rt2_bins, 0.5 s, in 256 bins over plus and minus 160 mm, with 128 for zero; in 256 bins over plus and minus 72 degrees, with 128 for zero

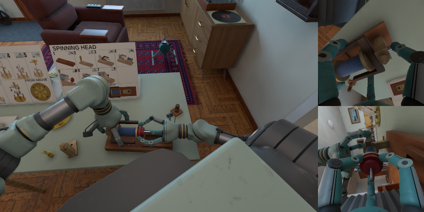R 379 -144 874, 57 82 -7, -54 32 -78, 45, tips 0 -27 146, 26 14 146, -30 18 146. L 437 -55 873, -5 -5 -100, 57 82 -7, 109, tips 0 56 147, 58 -32 147, -56 -33 147. Base. Head -32 52. Camera 88 -42 1429, 52 -33 -79, -54 -84 0

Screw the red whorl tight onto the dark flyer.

0 128 127 127 139 145 128 201 128 127 128 129 129 129 127 129 128 128 128 128 128 128 128 86 128 128 128 127 127 128 128 128 128 128 128 128 128 128
